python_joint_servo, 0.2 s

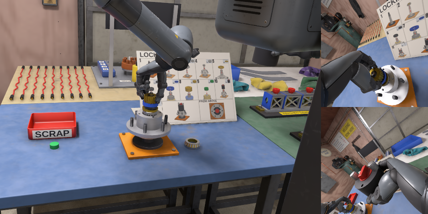R joints -67 62 12 125 13 30 113, 349 -352 346, 41 88 -26, 91 -42 0, 77, tips 10 1 123, 28 93 125, 6 95 125, -17 96 121. L joints 77 37 -114 114 29 -76 133, 479 21 179, 0 0 -100, -97 -26 0, 38, tips 17 -19 123, 26 -73 124, 6 -73 124, -13 -40 63. Torso joints 912. Base. Camera -294 539 505, 76 -55 -36, -56 -83 8
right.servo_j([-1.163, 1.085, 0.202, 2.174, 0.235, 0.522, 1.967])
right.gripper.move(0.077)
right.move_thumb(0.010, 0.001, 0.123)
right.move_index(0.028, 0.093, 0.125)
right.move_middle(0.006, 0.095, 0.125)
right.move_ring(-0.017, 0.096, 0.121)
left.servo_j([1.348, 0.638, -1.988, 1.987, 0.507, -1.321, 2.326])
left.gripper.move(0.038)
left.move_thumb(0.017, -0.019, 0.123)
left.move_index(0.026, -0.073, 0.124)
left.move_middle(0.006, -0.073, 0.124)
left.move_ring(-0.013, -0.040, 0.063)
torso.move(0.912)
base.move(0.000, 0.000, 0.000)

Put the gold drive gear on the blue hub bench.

right.servo_j([-1.173, 1.082, 0.210, 2.181, 0.232, 0.523, 1.967])
right.gripper.move(0.062)
right.move_thumb(0.018, 0.043, 0.118)
right.move_index(0.026, 0.069, 0.125)
right.move_middle(0.006, 0.081, 0.124)
right.move_ring(-0.016, 0.089, 0.122)
left.servo_j([1.362, 0.660, -1.974, 2.020, 0.518, -1.334, 2.317])
left.gripper.move(0.023)
left.move_thumb(0.018, -0.035, 0.120)
left.move_index(0.025, -0.064, 0.123)
left.move_middle(0.006, -0.064, 0.122)
left.move_ring(-0.013, -0.040, 0.061)
